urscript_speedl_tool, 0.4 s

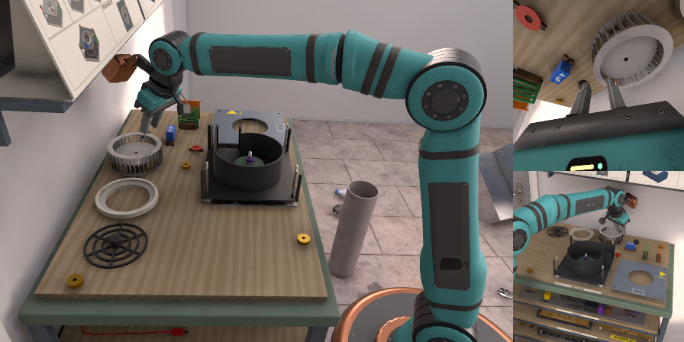R -246 466 869, -36 91 19, -47 0 -88, 29. Camera 560, 4 56 83, 100 -7 0

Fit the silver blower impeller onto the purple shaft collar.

speedl(in_tool([0.026, 0.005, 0.062, 0.02, 0.00, -0.01]), a=5)
rq_move(188)
